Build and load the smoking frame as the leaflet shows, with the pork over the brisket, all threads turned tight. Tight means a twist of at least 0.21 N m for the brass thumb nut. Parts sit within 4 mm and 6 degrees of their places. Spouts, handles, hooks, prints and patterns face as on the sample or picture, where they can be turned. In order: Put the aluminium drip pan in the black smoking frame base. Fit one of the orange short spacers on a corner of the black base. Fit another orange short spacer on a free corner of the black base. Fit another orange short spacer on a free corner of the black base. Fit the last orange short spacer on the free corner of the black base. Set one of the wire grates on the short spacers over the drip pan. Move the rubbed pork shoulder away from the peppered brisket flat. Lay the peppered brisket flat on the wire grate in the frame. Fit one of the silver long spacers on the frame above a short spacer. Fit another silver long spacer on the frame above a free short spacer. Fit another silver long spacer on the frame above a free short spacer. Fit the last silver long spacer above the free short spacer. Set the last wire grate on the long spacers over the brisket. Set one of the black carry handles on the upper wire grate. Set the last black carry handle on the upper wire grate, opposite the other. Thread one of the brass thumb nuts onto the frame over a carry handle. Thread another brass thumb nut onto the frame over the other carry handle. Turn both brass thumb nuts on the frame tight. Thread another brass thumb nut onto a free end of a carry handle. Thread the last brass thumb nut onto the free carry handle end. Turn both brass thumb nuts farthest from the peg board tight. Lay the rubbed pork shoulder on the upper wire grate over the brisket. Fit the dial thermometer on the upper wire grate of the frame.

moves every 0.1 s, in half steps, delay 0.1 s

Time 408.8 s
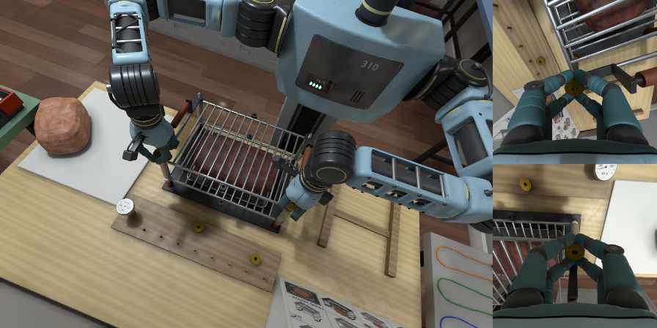C560 R465636329500600500412500547000t520494630i519507630m481507630r481494630e451583405 L547636300500600500578500563000t519505630i519492630m481493630r481506630e623585286

R503500503500616500500 L502500501500612500500
L502500501500566500500
R503500503500530500500 L502500501500530500500
hold
hold
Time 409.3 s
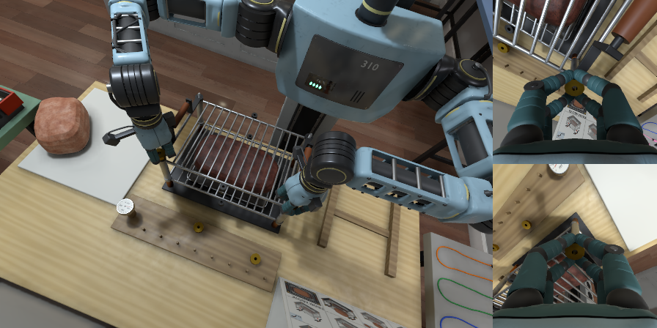C560 R465636329500600500446501584000t520494630i519507630m481507630r481494630e451583405 L547636300500600500598500518000t519505630i519492630m481493630r481506630e623585286

hold
hold
R502502501500496500500t499507497 L502500501500496500500i500510496
R502500501500484500500t499503498i500493497m500495497r500506497 L502500501500484500500t499499499i500505497m500505497r500494497
R502498501500444500500t499495500i500503499m500504500r500496500 L502498501500446500500t499506501i500497500m500496500r500504500
R502496501500402500500t499490501i500509501m500510502r500489501 L502496501500404500500t499511501i500492501m500491501r500510501
